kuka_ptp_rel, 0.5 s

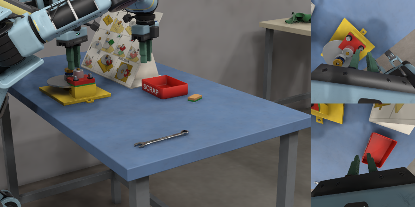R joints 146 24 -119 84 -62 78 110, 568 -149 133, -1 0 -100, 87 50 -1, 22. L joints 124 2 -81 109 98 -97 -132, 337 -65 128, 0 0 -100, -87 -50 0, 22. Torso joints 381. Base. Camera -326 -1636 533, 50 81 -31, 84 -54 -2

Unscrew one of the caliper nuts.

L: PTP_REL {A1 -1.39, A2 0.39, A3 -1.68, A4 0.62, A5 -1.79, A6 0.81, A7 0.77}
